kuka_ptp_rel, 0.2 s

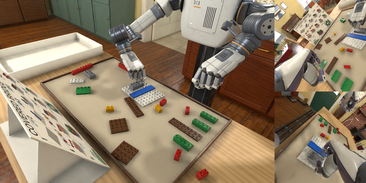R joints 47 28 -43 97 76 -83 -38, 518 -61 49, 0 1 -100, 5 100 1, 15, tips 18 26 106, 17 67 107, 7 45 67, -10 41 59, -22 40 54. L joints 81 71 -72 117 78 -66 23, 521 268 180, 0 0 -100, -90 43 0, 14, tips 17 -27 106, 18 -67 108, 6 -43 74, -10 -40 66, -21 -39 59. Torso joints 652. Base. Camera 1029 460 519, -57 -57 -59, -72 69 3

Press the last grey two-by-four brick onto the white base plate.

R: PTP_REL {A1 0.46, A2 0.06, A3 0.21, A4 0.21, A5 0.35, A6 -0.47, A7 0.37}
R: GRIP(15.9)
R: SET_middle({middle_x 0.0, middle_y -0.9, middle_z 3.3})
R: SET_ring({ring_x 0.1, ring_y 0.3, ring_z 1.0})
R: SET_little({little_x -0.5, little_y 0.4, little_z 1.3})
L: PTP_REL {A1 0.02, A2 -0.05, A3 0.00, A4 -0.01, A5 -0.03, A6 -0.04, A7 0.04}
L: GRIP(14.3)
